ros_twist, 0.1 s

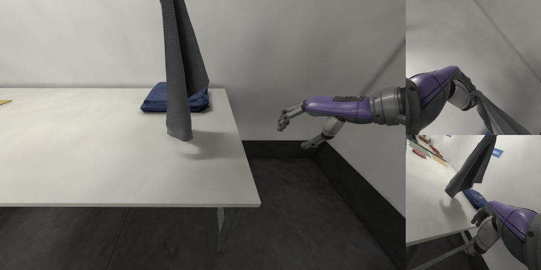R 476 -236 943, 20 19 -96, 71 65 28, 52, tips 15 13 124, 21 81 126, 4 81 126, -13 81 122. L 621 81 1243, 58 -40 -71, -58 41 -70, 0, tips 15 -44 121, 21 -57 125, 4 -57 125, -13 -53 122. Base. Head 0 40. Camera 210 0 1168, 76 0 -64, 0 -100 0

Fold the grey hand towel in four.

right_twist: {linear: {x: 0.000, y: -0.004, z: 0.004}, angular: {x: 0.12, y: -0.05, z: 0.11}}
right_gripper: {position: 0.053}
right_thumb: {thumb_x: 0.000, thumb_y: 0.000, thumb_z: 0.000}
right_index: {index_x: 0.000, index_y: 0.000, index_z: 0.000}
right_middle: {middle_x: 0.000, middle_y: 0.000, middle_z: 0.000}
right_ring: {ring_x: 0.000, ring_y: 0.000, ring_z: 0.000}
left_twist: {linear: {x: -0.037, y: -0.004, z: 0.075}, angular: {x: -0.11, y: -0.14, z: -0.01}}
left_gripper: {position: 0.000}
left_thumb: {thumb_x: 0.000, thumb_y: 0.000, thumb_z: 0.000}
left_index: {index_x: 0.000, index_y: 0.000, index_z: 0.000}
left_middle: {middle_x: 0.003, middle_y: 0.013, middle_z: 0.003}
left_ring: {ring_x: 0.000, ring_y: 0.000, ring_z: 0.000}
cmd_vel: {linear: {x: 0.000, y: 0.000}, angular: {z: 0.00}}
head: {pan: 0.00, tilt: 0.00}
